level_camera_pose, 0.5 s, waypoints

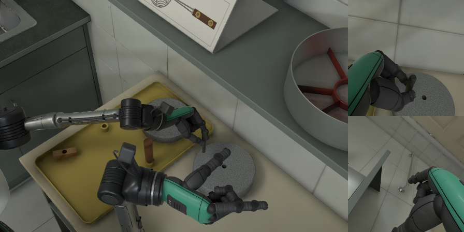R 113 667 404, 89 -3 45, 45 0 -89, 72, tips 15 -12 123, 16 105 124, 6 44 74, -10 40 66, -22 39 60. L 71 958 705, 62 70 -34, -48 0 -88, 0, tips 16 -35 124, 17 -56 125, 6 -45 63, -10 -42 56, -22 -42 51. Base. Camera 1100, -1 77 63, 100 1 0
R528667351589497545545500411072t500500500i500500500m500500500r500500500l500500500 L518739426562570466452500412000t500500500i500500500m500500500r500500500l500500500 B500500500

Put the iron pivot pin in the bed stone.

L523742424562570465450500413000t502484495i502514494r499501501
